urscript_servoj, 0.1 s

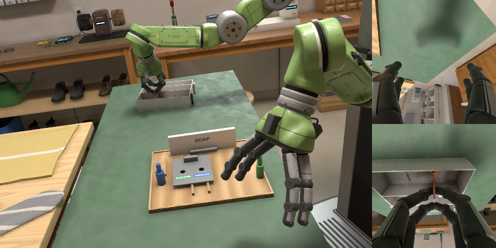R joints 16 40 7 52 110 126 139, 579 -453 76, -17 -39 -90, 91 -41 1, 0, tips 18 -6 146, 18 7 146, -18 4 145, -18 -5 144. L joints 22 9 27 91 143 120 42, 594 383 168, 48 12 -87, -24 97 0, 126, tips 18 74 147, 18 -74 146, -18 -74 146, -18 74 147. Torso joints 756. Base. Camera 817 782 551, -23 -86 -46, -94 33 -13
servoj([0.2829, 0.6901, 0.1224, 0.9122, 1.9179, 2.1969, 2.4330]) # right
rq_move(255) # right
set_thumb([0.018, -0.006, 0.146]) # right
set_index([0.018, 0.007, 0.146]) # right
set_middle([-0.018, 0.004, 0.145]) # right
set_ring([-0.018, -0.005, 0.144]) # right
servoj([0.3809, 0.1567, 0.4709, 1.5936, 2.4945, 2.1015, 0.7366]) # left
rq_move(0) # left
set_thumb([0.018, 0.074, 0.147]) # left
set_index([0.018, -0.074, 0.146]) # left
set_middle([-0.018, -0.074, 0.146]) # left
set_ring([-0.018, 0.074, 0.147]) # left
set_torso([0.756])
set_base([0.000, 0.000, 0.0000])

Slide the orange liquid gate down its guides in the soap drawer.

servoj([0.2833, 0.6945, 0.1079, 0.9062, 1.9353, 2.1716, 2.4551]) # right
set_thumb([0.018, 0.033, 0.115]) # right
set_index([0.018, -0.042, 0.098]) # right
set_middle([-0.018, -0.042, 0.100]) # right
set_ring([-0.018, 0.041, 0.101]) # right
set_ring([-0.018, 0.074, 0.146]) # left
